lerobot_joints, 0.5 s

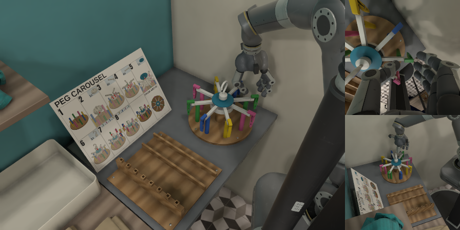R joints -45 19 -18 104 -20 69 82, 514 223 157, 4 -12 -99, 31 -94 12, 35, tips 0 -18 176, 30 44 178, 0 40 178, -30 45 178. Torso joints 678. Base. Camera -338 292 847, 68 20 -71, 24 -97 -4
{"j1.pos": -44.8, "j2.pos": 19.2, "j3.pos": -17.8, "j4.pos": 104.3, "j5.pos": -20.3, "j6.pos": 68.7, "j7.pos": 81.7, "grip.pos": 23, "thumb_x.pos": 0.0, "thumb_y.pos": -17.9, "thumb_z.pos": 175.9, "index_x.pos": 30.3, "index_y.pos": 44.1, "index_z.pos": 178.1, "middle_x.pos": 0.0, "middle_y.pos": 40.1, "middle_z.pos": 178.5, "ring_x.pos": -30.3, "ring_y.pos": 45.1, "ring_z.pos": 178.5, "t1.pos": 678.5, "forward.pos": 0.0, "left.pos": 0.0, "turn_left.pos": 0.0}

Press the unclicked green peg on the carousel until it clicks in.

{"j1.pos": -41.3, "j2.pos": 18.3, "j3.pos": -16.8, "j4.pos": 105.4, "j5.pos": -14.5, "j6.pos": 67.0, "j7.pos": 76.8, "grip.pos": 9, "thumb_x.pos": 0.0, "thumb_y.pos": -19.2, "thumb_z.pos": 176.4, "index_x.pos": 30.3, "index_y.pos": 21.1, "index_z.pos": 178.2, "middle_x.pos": 0.0, "middle_y.pos": 17.4, "middle_z.pos": 178.6, "ring_x.pos": -30.3, "ring_y.pos": 20.9, "ring_z.pos": 178.6, "t1.pos": 678.5, "forward.pos": 0.0, "left.pos": 0.0, "turn_left.pos": 0.0}
